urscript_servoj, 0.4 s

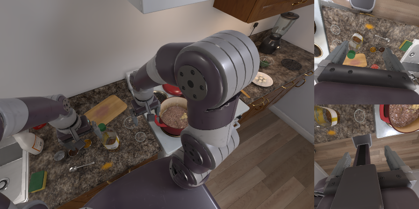R joints -9 0 5 132 0 43 9, 317 -149 1275, 0 0 -100, 0 -100 0, 94. L joints -17 7 0 129 0 44 17, 333 106 1275, 0 0 -100, 0 100 0, 94. Torso joints 936. Camera 7 -35 1804, 53 -28 -80, -47 -88 0
servoj([-0.1559, 0.0034, 0.0856, 2.3009, -0.0003, 0.7521, 0.1564]) # right
rq_move(0) # right
servoj([-0.2930, 0.1188, 0.0033, 2.2547, -0.0003, 0.7660, 0.2928]) # left
rq_move(0) # left
set_torso([0.936])

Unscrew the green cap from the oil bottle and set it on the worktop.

servoj([-0.1856, 0.0193, 0.1804, 2.3705, -0.0729, 0.4177, 0.1212]) # right
servoj([-0.3072, 0.1708, 0.0084, 2.1992, -0.0009, 0.7660, 0.0455]) # left
rq_move(16) # left
